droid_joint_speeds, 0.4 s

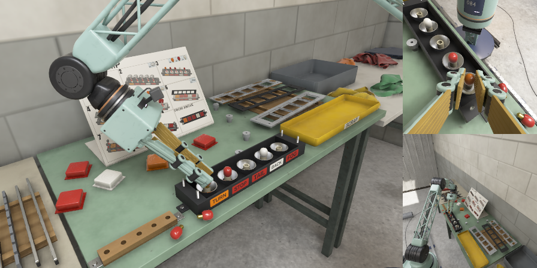R joints -8 52 77 0 94 0, 726 103 61, -67 -10 -73, -14 99 0, 20. Torso joints 25. Base. Camera 606 619 444, 19 -86 -46, -98 -19 -5

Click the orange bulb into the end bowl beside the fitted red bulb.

[0.00, 0.01, 0.00, 0.00, -0.01, 0.00, 0.92, 0.000, 0.000, 0.000, 0.000]
